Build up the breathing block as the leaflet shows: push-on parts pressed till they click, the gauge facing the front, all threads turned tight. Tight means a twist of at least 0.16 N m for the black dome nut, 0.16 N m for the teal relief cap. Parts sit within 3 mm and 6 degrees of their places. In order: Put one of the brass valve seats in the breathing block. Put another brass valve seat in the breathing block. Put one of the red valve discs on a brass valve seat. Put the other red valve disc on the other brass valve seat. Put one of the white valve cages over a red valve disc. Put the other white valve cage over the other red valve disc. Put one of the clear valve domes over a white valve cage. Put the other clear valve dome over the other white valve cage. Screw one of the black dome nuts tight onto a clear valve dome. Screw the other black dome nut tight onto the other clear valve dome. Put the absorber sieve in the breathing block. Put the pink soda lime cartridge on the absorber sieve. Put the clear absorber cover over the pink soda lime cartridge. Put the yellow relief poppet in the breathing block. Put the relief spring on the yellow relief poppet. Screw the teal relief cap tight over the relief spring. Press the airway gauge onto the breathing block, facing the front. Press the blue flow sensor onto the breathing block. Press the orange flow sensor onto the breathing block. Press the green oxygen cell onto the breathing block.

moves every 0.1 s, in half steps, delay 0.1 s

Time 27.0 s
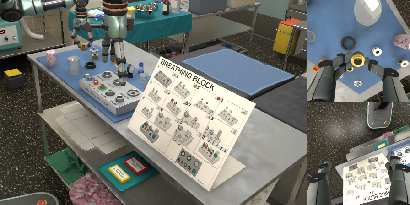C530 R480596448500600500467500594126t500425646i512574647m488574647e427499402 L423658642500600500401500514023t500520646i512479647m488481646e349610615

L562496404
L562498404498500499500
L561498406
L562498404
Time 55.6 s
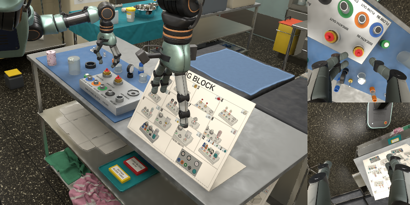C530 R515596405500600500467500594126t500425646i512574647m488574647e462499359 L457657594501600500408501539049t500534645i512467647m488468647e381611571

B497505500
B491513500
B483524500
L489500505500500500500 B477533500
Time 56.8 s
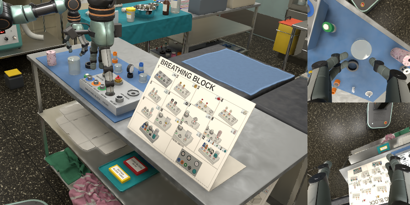C530 R471596437500600500467500594126t500425646i512574647m488574647e420499389 L413657626500600500408500539049t500534645i512467647m488468647e341612601

B472540500
B478532500
B483525500
B490514500
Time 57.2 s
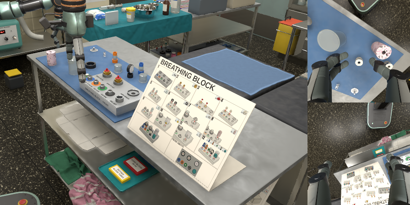C530 R453595450500600500467501594126t500425646i512574647m488574647e400499403 L395658639500600500408501539049t500534645i512467647m488468647e321612615

hold
hold
hold
hold
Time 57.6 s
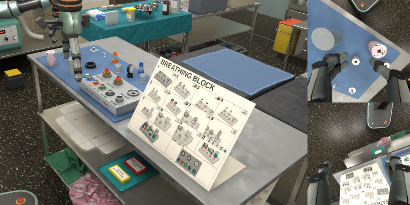C530 R453596449500600500467500594126t500425646i512574647m488574647e399499404 L395657639500600500408500539049t500534645i512467647m488468647e320612616

hold
hold
hold
hold
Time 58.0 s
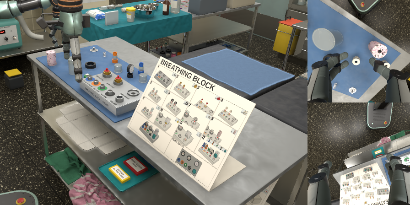C530 R452596450500600500467500594126t500425646i512574647m488574647e399500404 L394657639500600500408500539049t500534645i512467647m488468647e319612616

hold
L485504519
L464510541
L447516563
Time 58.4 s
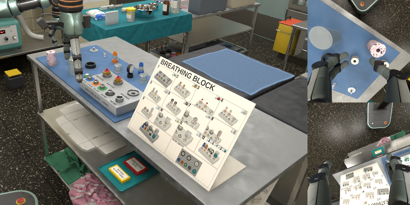C530 R453596450500600500467500594126t500425646i512574647m488574647e399499404 L392659643500600500408500539049t500534645i512467647m488468647e316609619

L438522572500500500500
L439526574
L440532573
L448538564
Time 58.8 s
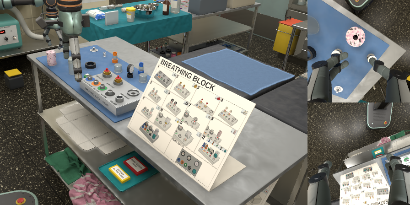C530 R452596450500600500467500594126t500425646i512574647m488574647e399499404 L379664658500600500408500539049t500534645i512467647m488468647e306599628

L455544554
L470542533
L485536514
L493520503
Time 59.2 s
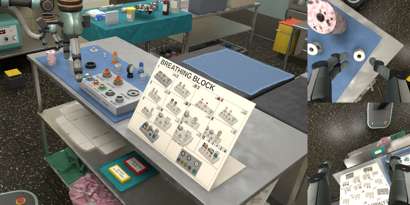C530 R452596450500600500467500594126t500425646i512574647m488574647e399499404 L373674667500600500408500539049t500534645i512467647m488468647e305599628

hold
L498498499
hold
L498500499t500496500i500504500m500505500
L499508497t500495500i500505500
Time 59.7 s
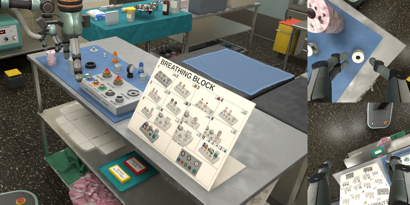C530 R452596450500600500467500594126t500425646i512574647m488574647e399499404 L372675667500600500408500539048t500533645i512468647m488468647e305599627

L501518498t500495500i500505500m500505500
L501520498t500495500i500505500m500505500
L500514500t500495500i500505500m500505500
Lt500495500i500505500m500505500
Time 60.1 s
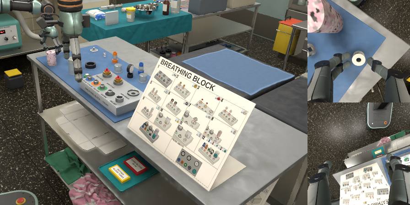C530 R452596450500600500467500594126t500425646i512574647m488574647e399499404 L373678667500600500408500539035t500527645i512474647m488475647e307602625

Lt500495500i500505500m500505500
L497498498t500495500i500505500m500505500
Lt500495500i500505500m500505500
Lt500499500i500502500m500506500
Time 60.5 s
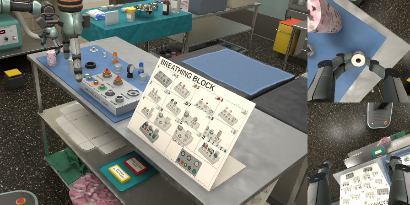C530 R452596450500600500467500594126t500425646i512574647m488574647e399499404 L373679667500600500408500539026t500522646i512479647m488480647e307602625

Lt500498499i500502499m500502499
Lt500493497i500505498m500504498
Lt500488496i500507497m500506497
L498494499t500488496i500508497m500508497
L502468497i500508498
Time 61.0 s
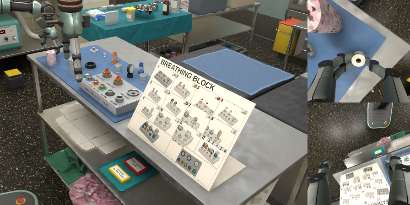C530 R452596450500600500467500594126t500425646i512574647m488574647e399499404 L373679667500600500408500539023t500521645i512479646m488481646e307602625

L508442491t500490497
L524426475
L541422458t500491497i500509497
L559430446
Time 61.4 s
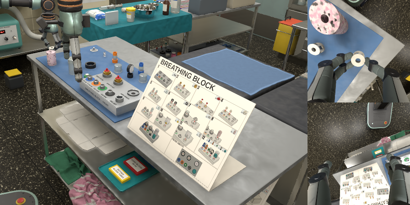C530 R452596450500600500467500594126t500425646i512574647m488574647e399499404 L376667663500600500408500539022t500519645i512479647m488482646e306598629

L569446439t500493498i500509498m500504499
L576458433t500495498i500507498m500503499
L576468429
L577476427t500494498
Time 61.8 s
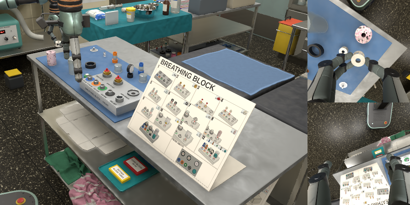C530 R452596450500600500467500594126t500425646i512574647m488574647e399499404 L391656650500600500408500539023t500520645i512479646m488482646e319607622

L577480427
L576484429
L578488430
L579492428
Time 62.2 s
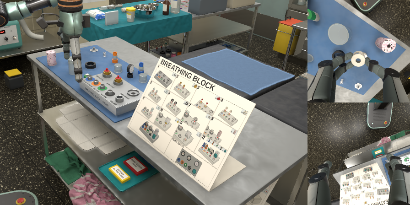C530 R452596450500600500467500594126t500425646i512574647m488574647e399499404 L408653635500600500408500539023t500520645i512479646m488482646e338615607

L579494428
L578496430501500498500
L576496429
L576496429
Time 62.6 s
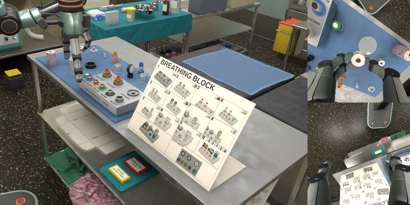C530 R452596450500600500467500594126t500425646i512574647m488574647e399499404 L426652620500600500408500539023t500520645i512479646m488482646e356615591

L578498430
L578498430
L577498432
L574502432
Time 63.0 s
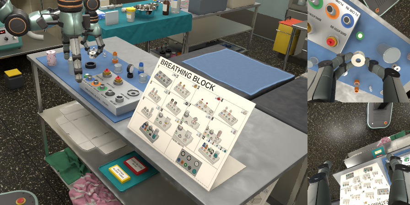C530 R452596450500600500467500594126t500425646i512574647m488574647e399500404 L443652604500600500408500539023t500520645i512479646m488482646e370609579

L567506439
L547514457t500492498i500508498m500504499
L527520475t500491497i500509497m500505499
L507516490t500490497
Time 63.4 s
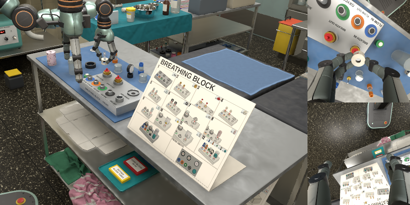C530 R452596449500600500467500594126t500425646i512574647m488574647e399500404 L456654593500600501408499539022t500520645i512479646m488482646e379602574

L498504499i500510497m500506499
hold
hold
hold
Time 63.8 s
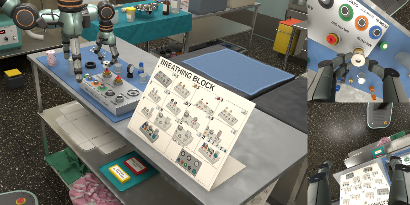C530 R452596450500600500467500594126t500425646i512574647m488574647e399500404 L456656592500600501408500539022t500520645i512479646m488483646e379602574

hold
hold
hold
hold
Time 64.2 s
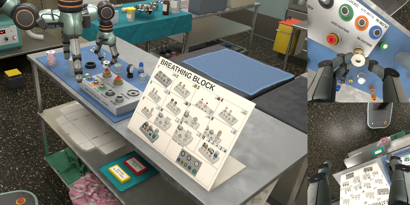C530 R452596450500600500467500594126t500425646i512574647m488574647e399500404 L456656592500600501408500539021t500520645i512479646m488483646e379602574

L497502505498500492500
L497510508499500484500
L497512508499500487500
L497512505
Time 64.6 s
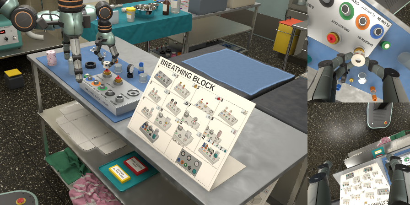C530 R452596450500600500467500594126t500425646i512574647m488574647e399500404 L456657593507600500408506539021t500519645i512479646m488483646e375606574

L497518501501500498500
L497522501
L497516501
L497508501
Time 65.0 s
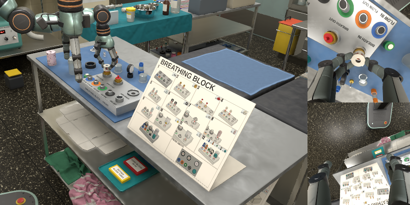C530 R452596450500600500467500594126t500425646i512574647m488574647e399500404 L457661593508600500408507539021t500519645i512479646m488483646e374606574

hold
hold
hold
Lt500495499i500505499m500502499
Lt500501500i500501500m500501500
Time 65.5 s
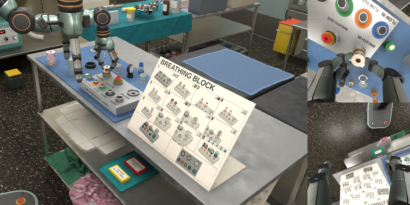C530 R452596450500600500467500594126t500425646i512574647m488574647e399500404 L457662593508600500408507539021t500519645i512479646m488483646e374606574

Lt500501500i500499500m500498500
Lt500502500i500497500m500497500
Lt500503500i500496500m500496500
Lt500508500i500492500m500490500
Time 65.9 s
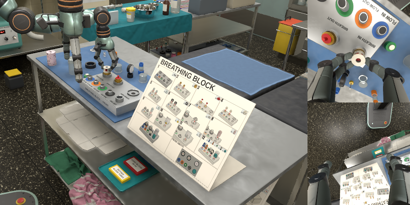C530 R452596450500600500467500594126t500425646i512574647m488574647e399500404 L457662593508600500408507539026t500522645i512477647m488481647e374606574

Lt500511500i500490500m500487500
Li500493500
hold
hold
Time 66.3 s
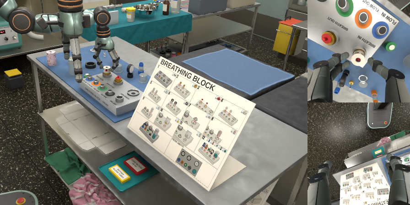C530 R452596450500600500467500594126t500425646i512574647m488574647e399500404 L457662593508600500408507539047t500532645i512468647m488469647e374606574

L494484505499500504500t500501500
L489460512498500513500
L473454532500500514500
L446468557
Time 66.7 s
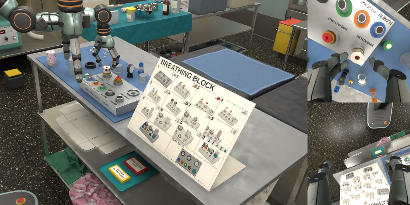C530 R452596450500600500467500594126t500425646i512574647m488574647e399500404 L455657595502600500408502539049t500534645i512467647m488467647e376604576

L423488576
L419496582
L421500582
L421502582499500502500
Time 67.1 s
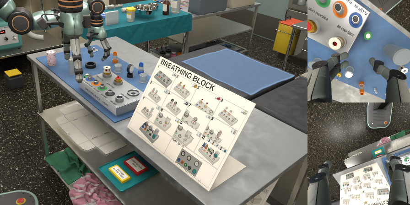C530 R452596450500600500467500594126t500425646i512574647m488574647e399500404 L440655610501600500408501539049t500534645i512467647m488467647e364612586

L423504580
L423506580
L423510580
L423514580
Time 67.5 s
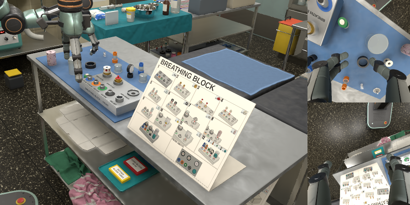C530 R452596450500600500467500594126t500425646i512574647m488574647e399500404 L425656627500600500408500539049t500534645i512467647m488467647e350615600

L422522577
L425530577
L432542570
L442556559
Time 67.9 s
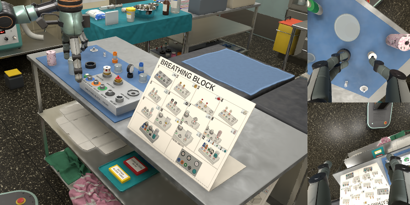C530 R452596450500600500467500594126t500425646i512574647m488574647e399500404 L409662644500600500408500539049t500534645i512467647m488467647e335613612

L461558539
L476554520
L491536506
hold
